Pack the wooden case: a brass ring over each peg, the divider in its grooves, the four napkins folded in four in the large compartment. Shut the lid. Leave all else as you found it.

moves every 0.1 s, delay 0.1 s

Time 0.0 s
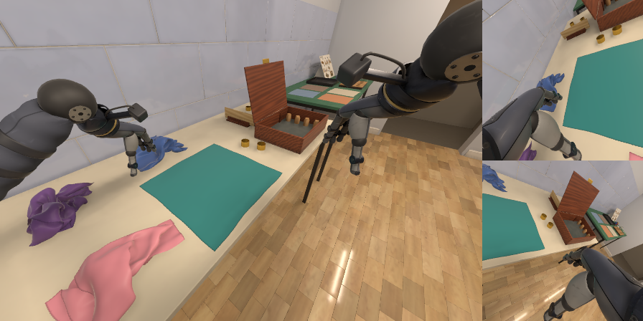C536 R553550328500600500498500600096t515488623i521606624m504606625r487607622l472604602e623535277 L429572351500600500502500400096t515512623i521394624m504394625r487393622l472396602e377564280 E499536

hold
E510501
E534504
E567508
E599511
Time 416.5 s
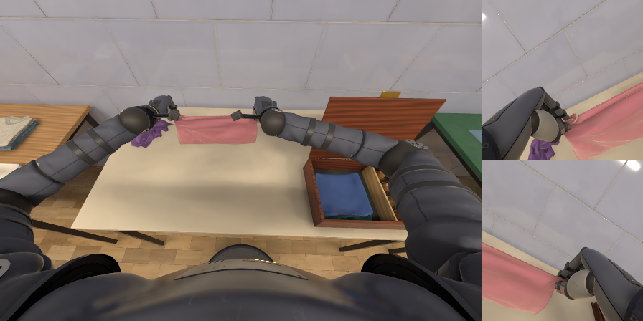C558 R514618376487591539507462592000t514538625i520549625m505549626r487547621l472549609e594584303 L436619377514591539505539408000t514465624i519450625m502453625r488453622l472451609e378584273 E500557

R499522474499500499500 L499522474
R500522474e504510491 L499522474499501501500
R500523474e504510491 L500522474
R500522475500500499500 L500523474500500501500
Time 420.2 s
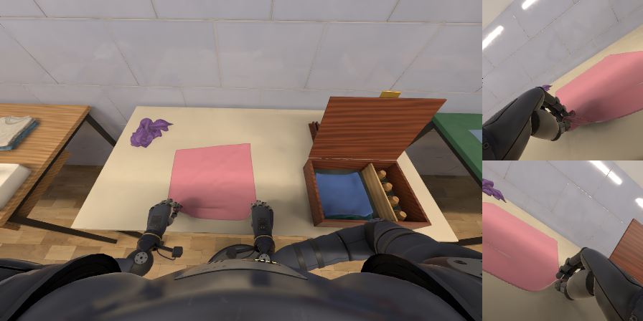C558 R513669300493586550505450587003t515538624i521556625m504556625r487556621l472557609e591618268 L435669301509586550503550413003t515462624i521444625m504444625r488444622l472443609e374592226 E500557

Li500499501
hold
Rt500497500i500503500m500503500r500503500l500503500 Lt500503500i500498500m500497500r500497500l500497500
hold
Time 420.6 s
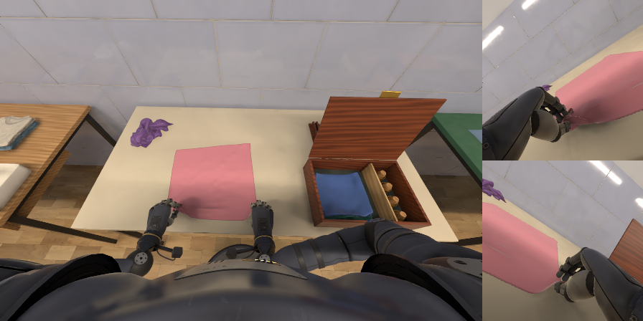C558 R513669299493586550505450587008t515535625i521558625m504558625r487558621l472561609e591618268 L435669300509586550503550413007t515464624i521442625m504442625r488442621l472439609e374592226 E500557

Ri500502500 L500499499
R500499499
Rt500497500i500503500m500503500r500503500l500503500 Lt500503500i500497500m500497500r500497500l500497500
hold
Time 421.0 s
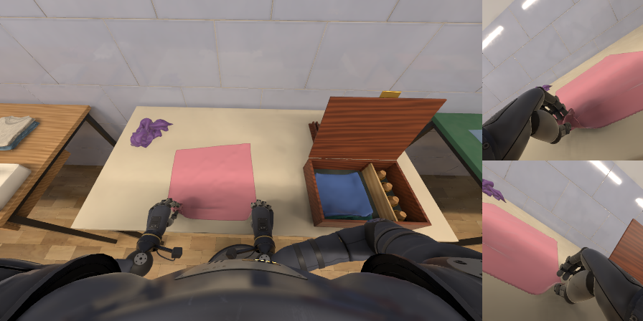C558 R513669299493586550505450587013t515533624i521561625m504561625r487561621l472563609e591618268 L435669300509586550503550413012t515467624i521440625m504439625r488439622l472436609e374592226 E500557

Rr500503500
hold
Rt501497500i500503500m500503500r500503500l500503500 Lt500503500i500497500m500497500r500497500l500498500
R500499499 L500499499
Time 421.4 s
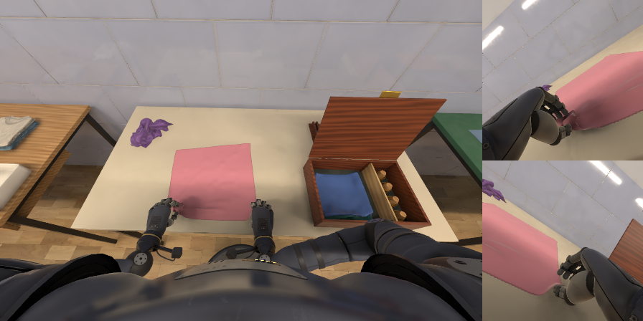C558 R513669299493586550505450587020t515530624i521564625m504564625r487565621l472567609e591618268 L435669300509586550503550413018t515470624i521437625m504436625r488436622l472433609e374592226 E500557

hold
Rt500499500
Rt500497500i500503500m500503500r500503500l501503500 Lt500503500i500497500m500497500r500497500l500497500
hold
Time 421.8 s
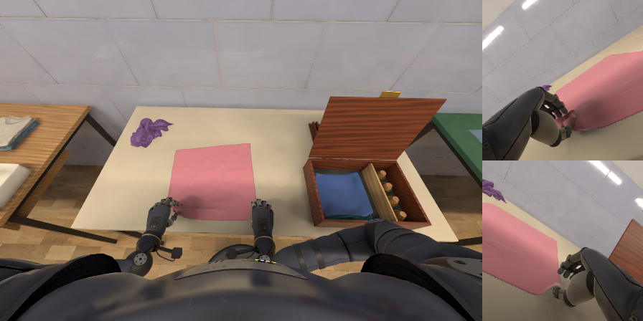C558 R513669299493586550505450587025t515527624i521567625m504567625r487567621l472569609e591618268 L435669300509586550503550413024t515472624i521434625m504433625r488433622l472431609e374592226 E500557

R501499498t500494500i500505500m500505500r500505500l500505500 L500499499t500505500i500495500m500495500r500495500l500495500
R501499496 L500499498
R502499493t500496500i500504500m500504500r500504500l500504500 L499499496t500505500i500496500m500496500r500496500l501496500
R504498490i500502500m500502500 L497499492
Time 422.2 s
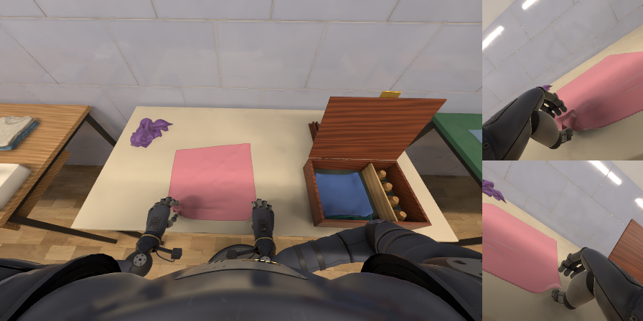C558 R513668298493586550505450587035t515522624i521572625m504572625r487572621l472574609e592618267 L435669299509586550503550413033t515477624i521429625m504429625r488428622l472427609e374591226 E500557

R505496488499500500500t500498500i500502500m500502500r500503500l500502500 L495498489i500497500r500498500l500497500
R505492488498500500500 L494497486
R504486493496499499500t500497500i500503500m500503500r500502500l500503500 L494495487498500501500t501502500i500498500m500498500r500498500l500498500
R502480500492498498500i500502500m500502500e507492509 L495490491497499501500
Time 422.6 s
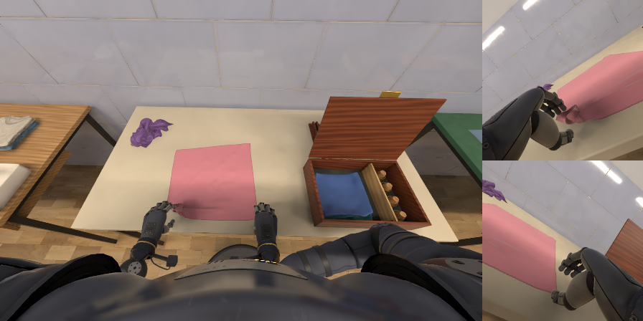C558 R515666293493588548505452588039t515520624i521574625m504574625r487575622l472576609e594618265 L433668294508587549503549413038t515480624i521426625m504427625r488426622l472424609e372588225 E500557

R499476510490498498500t500497500i500503500m500503500r500503500l500503500e506489516 L495484498494499501500t500503500i500498500m500497500r500497500l500498500
R498477518489497498500e505488519 L495478505491499502500r500498500l500498500
R496481527489496497500t500497500i500503500m500503500r500503500l500503500e503487522 L496476513489498502500t500503500i500497500m500497500r500497500l500497500
R493487535489496497500t500497500e500486525 L498478520488498502500
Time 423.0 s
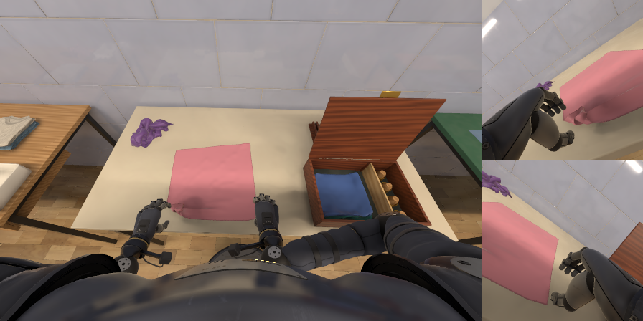C558 R515656298495594534500466594046t515517624i521577625m504577625r487578621l472580609e597614271 L430660294505592540504540408044t515482624i521424625m504424625r488423622l472421609e368580228 E500557

R492492540489497497500t500496500i500503500m500503500r500503500l500503500e497485526 L498483528488498502500t500504500i500496500m500497500r500497500l500496500
R491495543489497498500e495485526 L497490536487497503500
R491499544490497498500t500497500i500503500m500503500r500503500l500503500e493485525 L497495540487497502500t500504500i500496500m500496500r500496500l500496500
R492502543491497498500e492487523 L498499540488497501500
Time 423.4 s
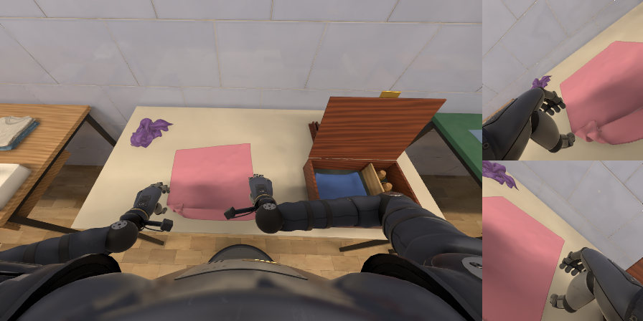C558 R510654317498599516493484598053t515512624i521581625m504581625r487581621l472584609e595606285 L429654309501598520507520402052t515487624i521419625m504420625r488419622l472417609e367578237 E500557

R493505540492498498500t500497500i500503500m500503500r500503500l500503500e491489520 L498504538489497501500t500503500i500497500m500497500r500497500l500497500
R493510536493498499500e490492516 L499509535491498501500r500498500
R494514534494498500500t500498500i500502500m500502500r500503500l500502500e490494513 L499513533493499500500t500503500i500498500m500497500r500497500l500498500
R495515532495499500500e488496511 L499516530494498500500i500498500r500498500
